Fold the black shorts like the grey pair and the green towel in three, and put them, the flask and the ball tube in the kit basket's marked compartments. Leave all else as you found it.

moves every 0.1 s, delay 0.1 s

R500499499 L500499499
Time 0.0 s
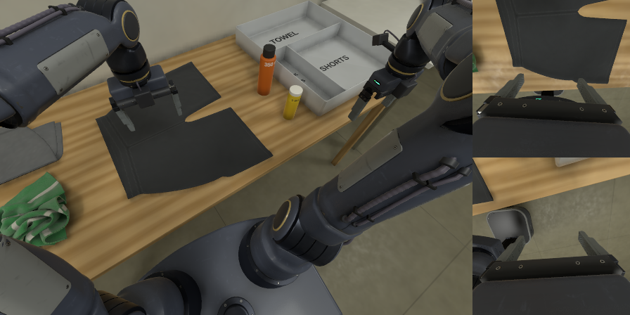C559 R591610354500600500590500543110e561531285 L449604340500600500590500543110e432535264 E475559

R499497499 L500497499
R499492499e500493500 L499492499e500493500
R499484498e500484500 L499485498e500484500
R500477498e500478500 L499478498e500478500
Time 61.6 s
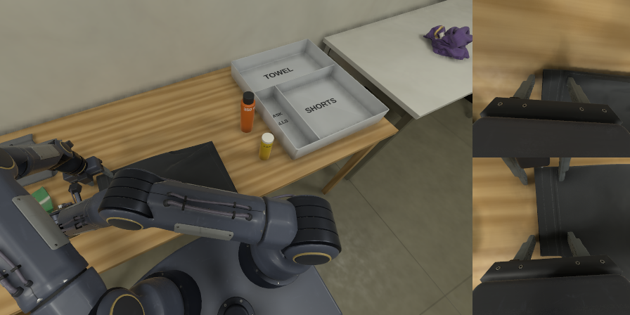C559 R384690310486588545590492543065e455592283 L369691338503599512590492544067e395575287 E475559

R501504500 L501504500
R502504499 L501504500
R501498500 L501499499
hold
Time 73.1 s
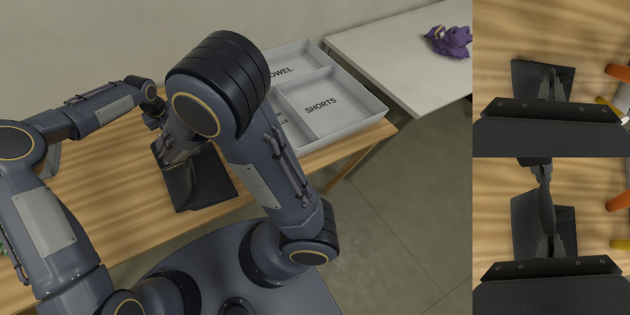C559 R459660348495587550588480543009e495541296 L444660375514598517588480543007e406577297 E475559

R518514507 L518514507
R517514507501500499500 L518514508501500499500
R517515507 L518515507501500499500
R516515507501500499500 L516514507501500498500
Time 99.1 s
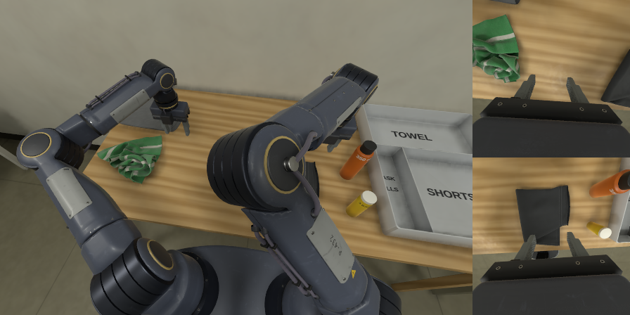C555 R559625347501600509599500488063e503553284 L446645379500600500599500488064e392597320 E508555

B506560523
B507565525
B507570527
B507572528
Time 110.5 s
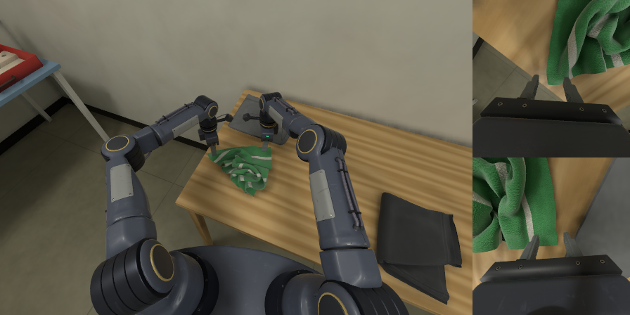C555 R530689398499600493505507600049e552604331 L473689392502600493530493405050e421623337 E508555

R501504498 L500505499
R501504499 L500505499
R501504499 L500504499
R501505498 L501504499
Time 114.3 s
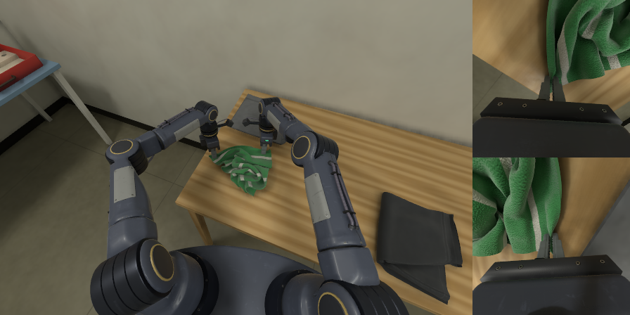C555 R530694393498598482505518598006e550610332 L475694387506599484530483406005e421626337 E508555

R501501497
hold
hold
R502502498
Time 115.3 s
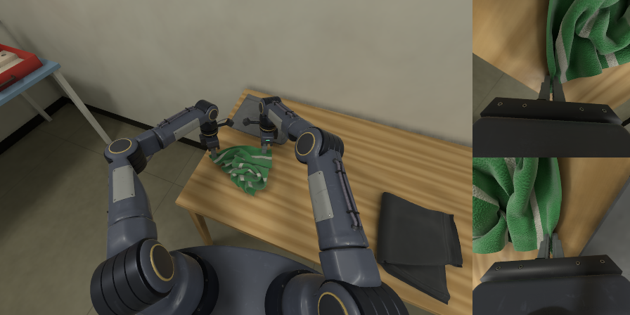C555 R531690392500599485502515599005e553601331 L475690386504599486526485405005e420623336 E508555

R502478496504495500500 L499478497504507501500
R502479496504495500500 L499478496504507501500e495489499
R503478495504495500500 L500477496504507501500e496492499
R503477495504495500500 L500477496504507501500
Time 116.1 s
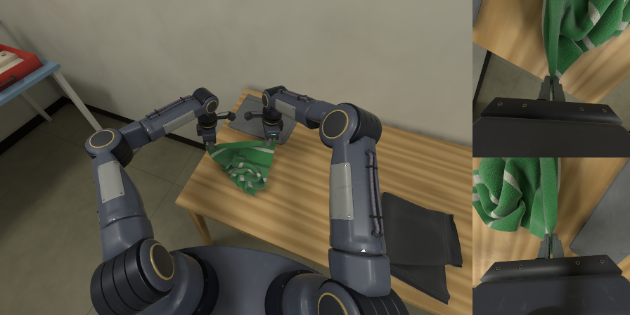C555 R532672389501600499491502600005e560578324 L474672384500600498509498400005e414611334 E508555

R502470493507502500500 L501471497508502500500
R502468491508502501500 L501469497508502500500
R503468490508502501500 L501468497508502501500
R503466491508502500500 L502466497508502501500e494483494
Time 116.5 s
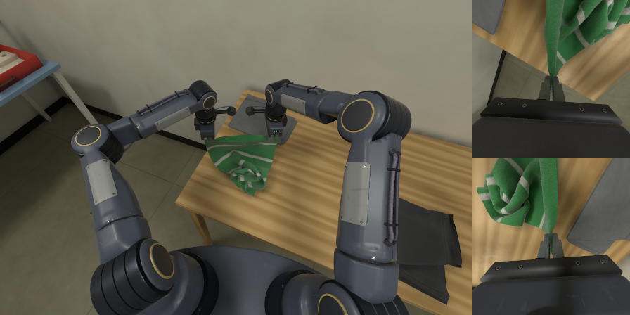C555 R533660386500600509494491599005e564565316 L474659383500600509506509401005e411604332 E508555

R502466491509503500500 L502466497508503500500e496485495
R502465490509503500500 L501465497509503500500e494483493
R503463490509503500500 L502463496509503500500e497480494
R503462491509502500500 L502462496510502501500e497480493
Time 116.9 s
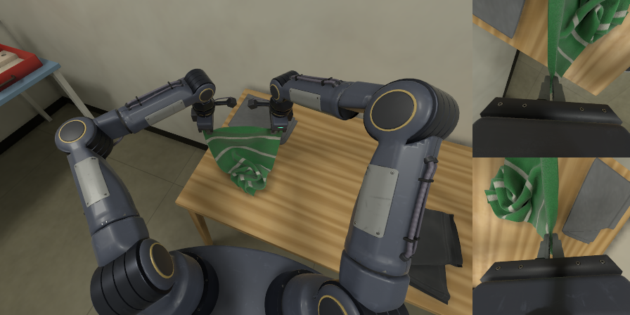C555 R534645383501598522498479598005e566552305 L475644383500598521502521402005e408596329 E508555

R504462492509502500500 L503462497510502501500e498480493
R504461493510503501500 L503461498510503500500e498481493
R505461494510503500500 L503461498509503500500e499481493
R506461496510502500500 L502461498510502500500e499482492
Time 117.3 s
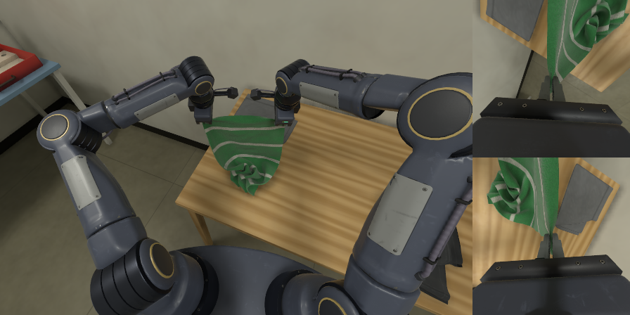C555 R535629380501594535502465594005e568543293 L476629382501594534499534406005e407587326 E508555

R506462497510502499500 L503462498510502500500e499483492
R506461497510502499500 L504461499510502499500e500483492
R506461496510502499500 L504461500510502499500e501483493
R507461496510502499500 L504461500510501499500e502484493
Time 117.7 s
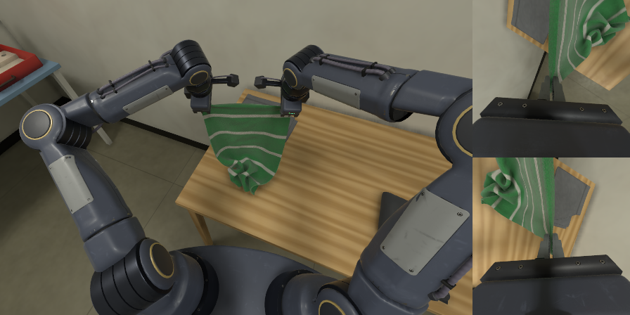C555 R537612379503588548503452588004e570537282 L477612382503588547496547412005e407580323 E508555

R506463497509501499500 L505464500510501500500e503485494
R507463498509501499500 L505463501510501500500e503486494
R507463498510502499500 L505463502510502500500e504487495
R506465497509502499500 L505465502509502499500
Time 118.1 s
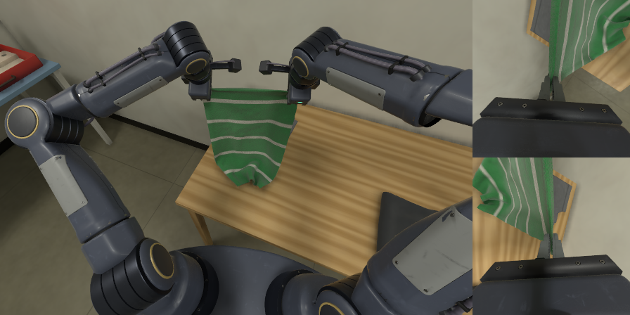C555 R540597378504581559504441581004e572534274 L479597382504581559495559419005e408574320 E508555

R506467498509502499500 L505467502509501499500
R506468498509502499500 L506468502509501499500
R506470498508501499500 L506470502508501500500e505491498
R506471498507501499500 L505471502507501500500e506493499
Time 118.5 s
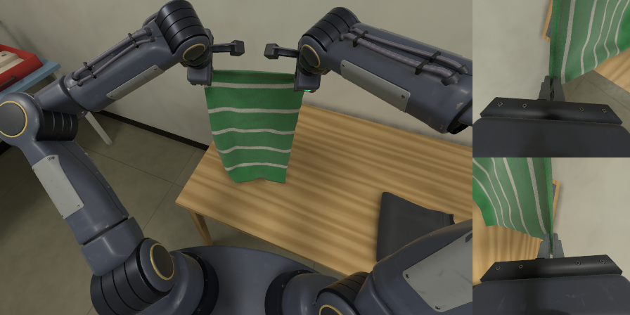C555 R542584378507573568506431572004e573533268 L482584384507573568494568427005e410569318 E508555

R505471499507501499500 L505472502507501499500e506493499
R505474498507501499500 L505473502507501499500e505492497
R505475499507501500500 L505475502507501500500e505492498
R505476499507502500500 L505475502507501500500e506493498
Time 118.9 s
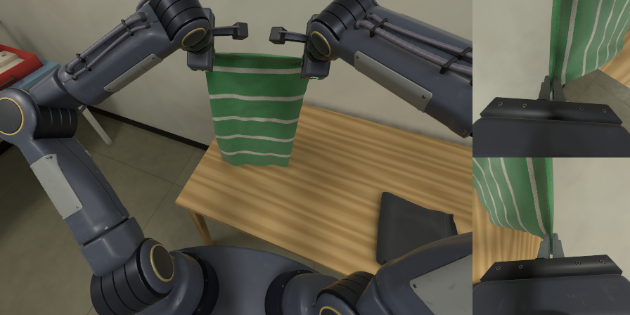C555 R544573378508566575506424565004e575532263 L484572385508566574493575434005e412566317 E508555

R505476499506502499500 L505477502507501500500e505494498
R504477499506501499500 L505478501506501499500e505494499
R504479499506501499500 L505479501506501499500e505494499
R504479499506501500500 L504479502506501500500e506495499
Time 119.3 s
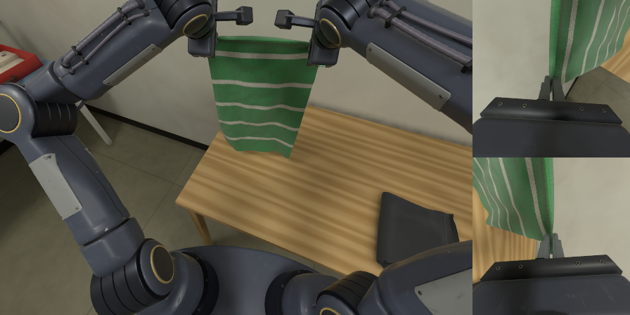C555 R545564378510560580506420559004e575532261 L486564386510560579493580440005e414564317 E508555

R505480500505501500500 L505480502505501500500e506495499
R504481500505500500500 L505481501505500499500e506495500
R503488499503500499500 L503487500
R501495498
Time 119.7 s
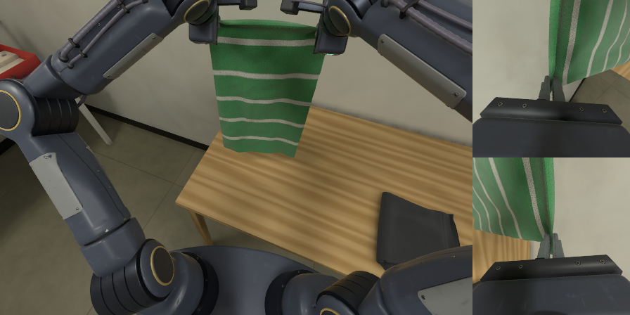C555 R547556379511553584507415553004e576532259 L488556387511554584493584447005e417561316 E508555

hold
hold
hold
hold
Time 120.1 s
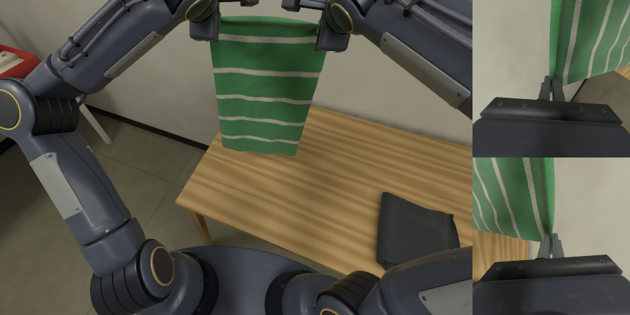C555 R547555378511553584506415553004e576532259 L488555387511553584493585447005e417561316 E508555

hold
L500500498
hold
hold
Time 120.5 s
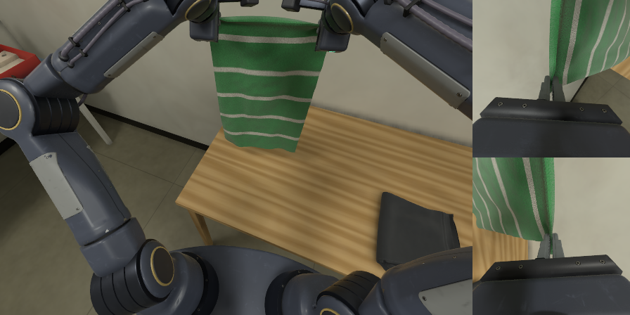C555 R547555378511553584506415553004e576532259 L488555387511553584493585447005e416561316 E508555

hold
hold
hold
hold
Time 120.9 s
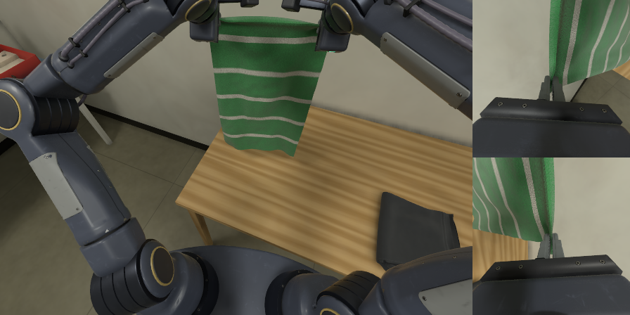C555 R547555378511553584506415553004e576532259 L488555387511553584493585447005e416561316 E508555

hold
hold
hold
hold
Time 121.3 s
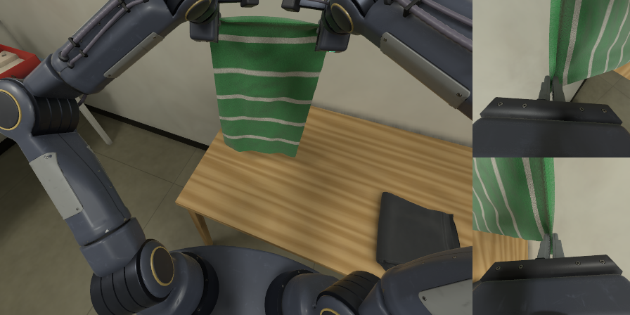C555 R547555378511553584506415553004e576532259 L488555387511553584493585447005e416561316 E508555

hold
hold
hold
hold
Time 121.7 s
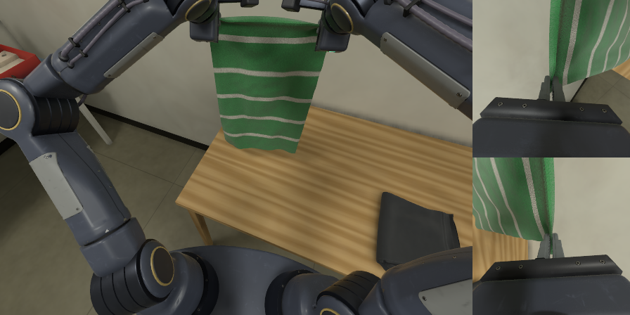C555 R547555378511553584506415553004e576532259 L488555387511553584493585447005e416561316 E508555

hold
hold
hold
hold
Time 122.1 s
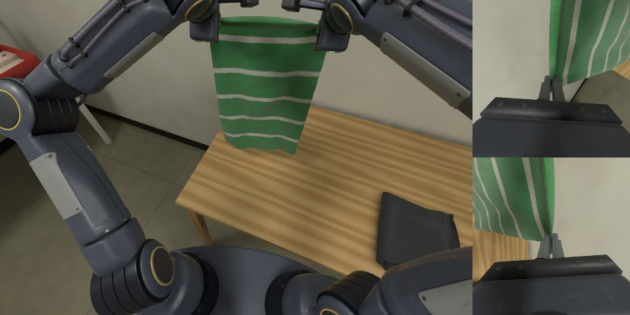C555 R547555378511553584506415553004e576532259 L488555387511553584493585447005e416561316 E508555

hold
hold
hold
hold
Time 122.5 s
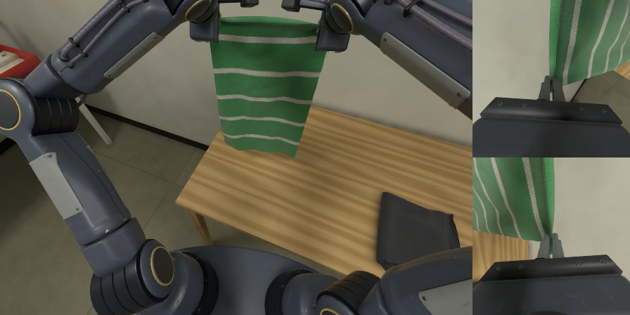C555 R547555378511553584506415553004e576532259 L488555387511553584493585447005e416561316 E508555

hold
hold
hold
hold
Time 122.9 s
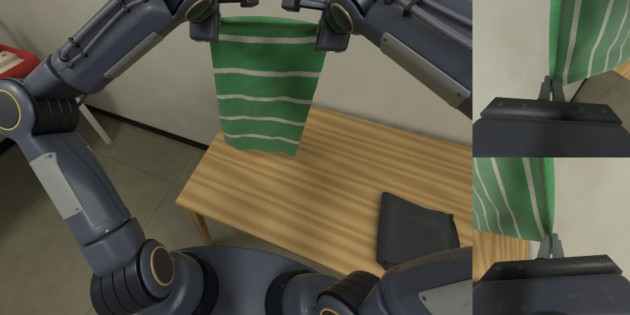C555 R547555378511553584506415553004e576532259 L488555387511553584493585447005e416561316 E508555

hold
hold
hold
hold
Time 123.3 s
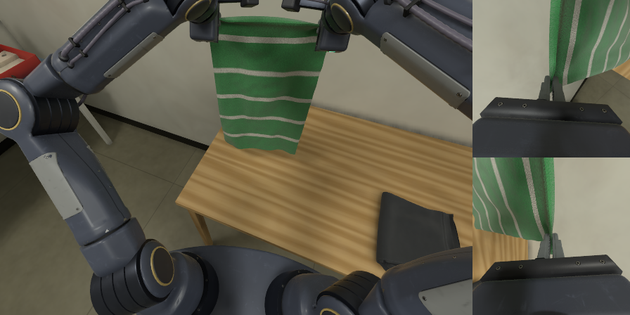C555 R547555378511553584506415553004e576532259 L488555387511553584493585447005e416561316 E508555

hold
B501496496
B503485484
B506469467
L506499499 B508455453
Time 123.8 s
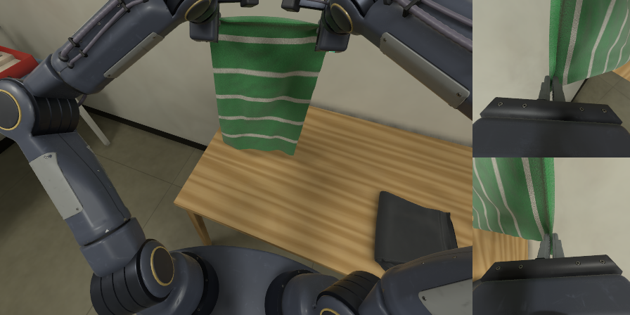C555 R548555378512553584506415553004e580532258 L488555387511553584494585447005e422561318 E508555

B509446444
L503499498501500501500 B509446444
B508451448
B506463459
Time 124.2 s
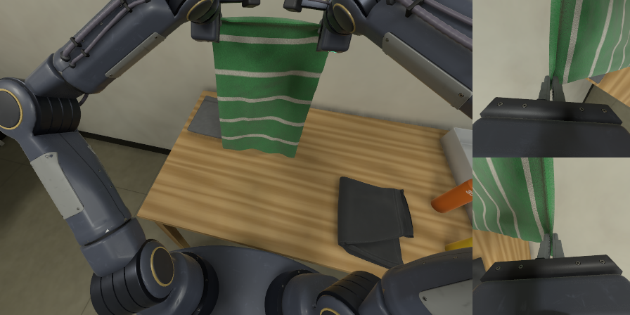C555 R547555378511553584507415553004e578532258 L488555387511553584493585447005e419561317 E508555

L496499498500500500500 B503478476
hold
hold
R497499500500501500500
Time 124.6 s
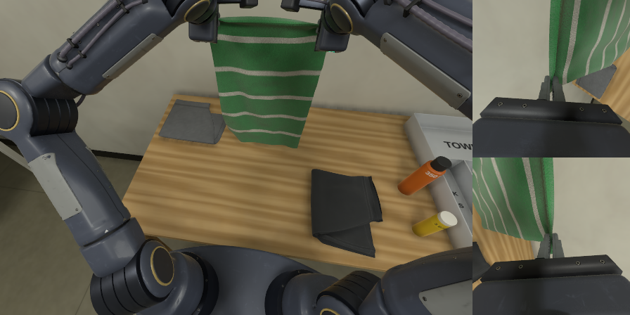C555 R546555378511553584506415552004e574532259 L487555387510553584493585447005e415561316 E508555

hold
hold
hold
hold
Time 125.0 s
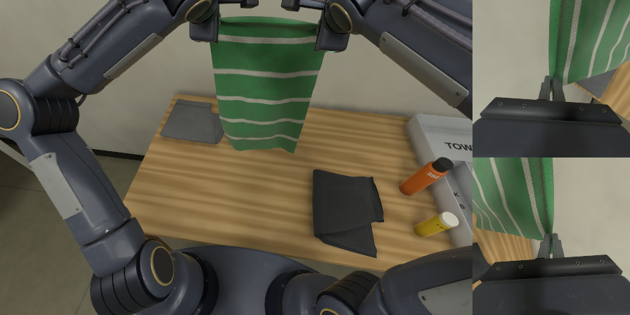C555 R547555379512553584507415553004e575532259 L488555387511553584493585447005e416561316 E508555

L499499499
hold
hold
hold
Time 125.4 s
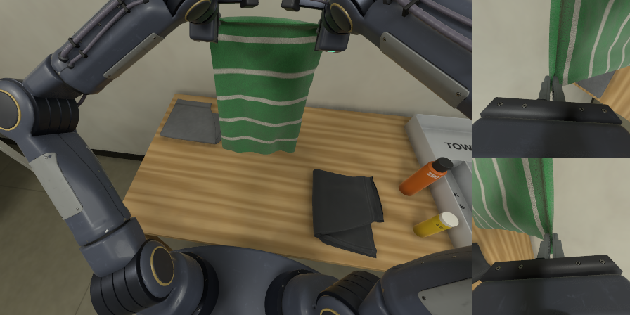C555 R547555379512553584507415553004e576532259 L488555387511553584493585447005e416561316 E508555

hold
hold
hold
hold
